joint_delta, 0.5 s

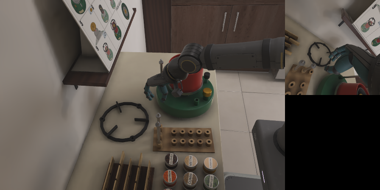R joints -59 19 -70 102 16 35 4, 539 -32 212, 0 -1 -100, 95 -32 1, 27, tips 13 19 104, 20 60 105, 5 59 105. Torso joints 498. Base. Camera 451 492 775, 17 -68 -71, -98 -16 -9

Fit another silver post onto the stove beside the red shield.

R527466569557527439408499t500500500i500500500m500500500 B500500500
